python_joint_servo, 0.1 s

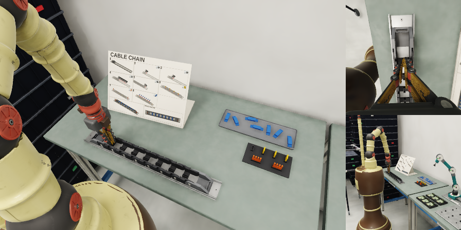R joints -35 10 47 105 -2 18 126, 380 242 44, 1 -1 -100, 100 0 1, 3. Torso joints 313. Base. Camera 37 -313 824, 56 35 -75, 45 -89 -8
arm.servo_j([-0.610, 0.174, 0.816, 1.828, -0.030, 0.318, 2.206])
arm.gripper.move(0.003)
torso.move(0.313)
base.move(0.000, 0.000, 0.000)

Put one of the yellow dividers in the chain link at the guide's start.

arm.servo_j([-0.610, 0.177, 0.815, 1.825, -0.030, 0.320, 2.206])
arm.gripper.move(0.013)
